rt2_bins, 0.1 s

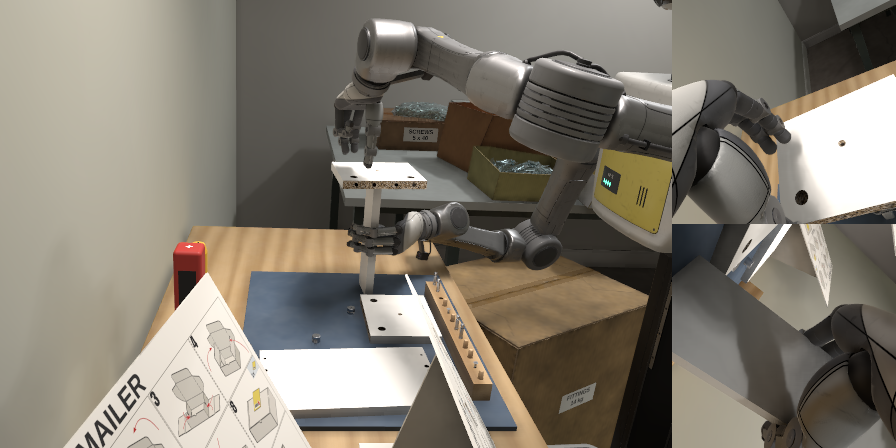R 606 -142 127, 99 -16 4, 16 99 1, 23, tips 15 27 131, 25 72 133, 7 61 133, -10 69 129. L 617 -74 319, -3 -4 -100, -28 96 -3, 74, tips 11 -7 134, 26 -98 135, 7 -97 135, -11 -44 71. Base. Camera 805 1023 590, -13 -93 -35, -99 12 6

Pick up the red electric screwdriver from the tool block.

0 128 128 128 128 128 128 237 128 128 128 128 128 128 128 128 128 128 128 128 141 139 131 128 128 142 88 128 126 128 128 129 128 128 128 128 128 128 128 128 128 128
